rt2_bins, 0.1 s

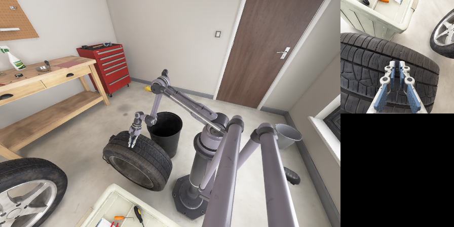R 508 81 679, 10 51 -85, 91 30 29, 8. Camera 37 403 1396, 33 -69 -64, -90 -43 0

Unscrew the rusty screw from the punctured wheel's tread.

0 127 128 126 128 128 128 234
